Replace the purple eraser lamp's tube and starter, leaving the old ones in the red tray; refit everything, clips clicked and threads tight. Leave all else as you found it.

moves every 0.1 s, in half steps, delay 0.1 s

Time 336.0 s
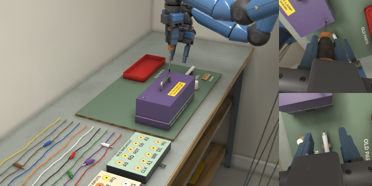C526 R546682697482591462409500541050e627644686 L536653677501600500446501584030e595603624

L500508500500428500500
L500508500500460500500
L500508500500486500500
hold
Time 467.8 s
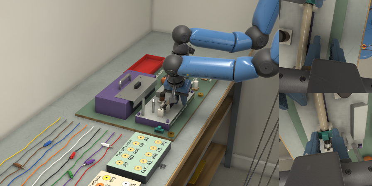C526 R544695656500600500409500540026e622644675 L546699636521587546591500459021e609634586

hold
R500500500500500500474 L500500500500500500478
hold
hold
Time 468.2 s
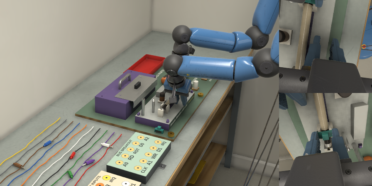C526 R545695656500600500409500540026e622644675 L547699636521587545591500459021e610634585

hold
R500498500
hold
L500502500
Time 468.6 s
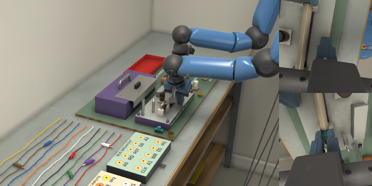C526 R545695656500600500409500540011e622644675 L547699636521587546591500459000e609634586

L494510502
L488518505
L493520504
L498516501
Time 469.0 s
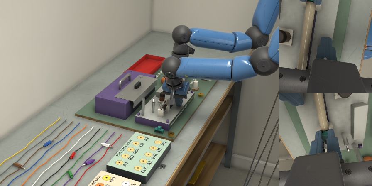C526 R545695656500600500409500540011e622644675 L545702637521587546591500459000e607633586

R500490500 L500512500
R500482500
R500474500
R500466500 L500510500
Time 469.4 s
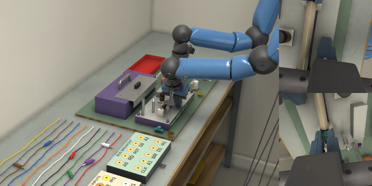C526 R545693656500600500409500540011e622644675 L545702637521586546591500459000e606632586

R500468500 L500494500
R500466503 L499476498
R510478518 L493460495497500503500
R522496534 L488456486493500504500
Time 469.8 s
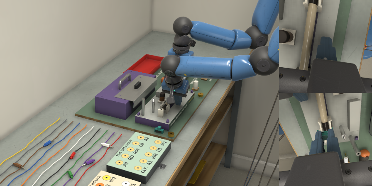C526 R545686657500600500409500540011e621644674 L544699637520587545591500459000e607633586

R535514549 L469460471488500505500
R544524560 L446470454487500506500
R545530564 L434476443484500506500
R540536561 L429476437482500507500
